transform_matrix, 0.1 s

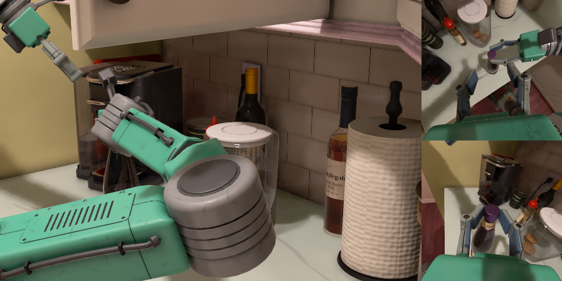R 473 -75 264, 54 81 -24, 83 -55 0, 30. L 418 -23 359, 51 -40 -77, -49 -86 12, 58. Base. Camera -184 -992 560, 67 69 -28, 71 -70 -1
right matrix: 0.134 0.833 0.537 0.473 0.201 -0.554 0.808 -0.075 0.970 -0.001 -0.242 0.264; gripper: 0.030
left matrix: 0.708 -0.491 0.508 0.418 -0.314 -0.863 -0.395 -0.023 0.633 0.120 -0.765 0.359; gripper: 0.058
base: 0.000 0.000 0.000

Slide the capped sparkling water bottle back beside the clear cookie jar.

right matrix: 0.129 0.833 0.538 0.473 0.198 -0.554 0.809 -0.075 0.972 0.003 -0.237 0.272; gripper: 0.000
left matrix: 0.707 -0.491 0.509 0.417 -0.314 -0.863 -0.395 -0.023 0.633 0.120 -0.765 0.359
